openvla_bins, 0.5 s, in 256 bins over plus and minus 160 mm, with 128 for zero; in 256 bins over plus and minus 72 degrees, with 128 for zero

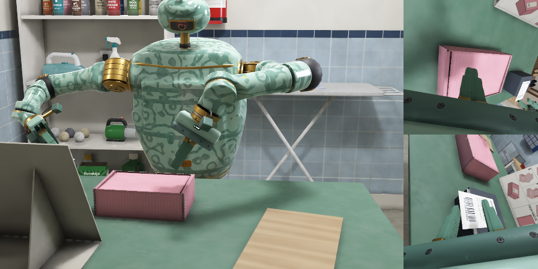R -428 51 1502, 64 57 -52, -13 -58 -80, 40. L -62 72 1238, -51 85 15, -85 -52 8, 0. Base. Camera 500, 0 -97 -24

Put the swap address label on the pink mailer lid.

128 129 127 128 128 129 80 128 128 128 128 128 128 0 128 128 128
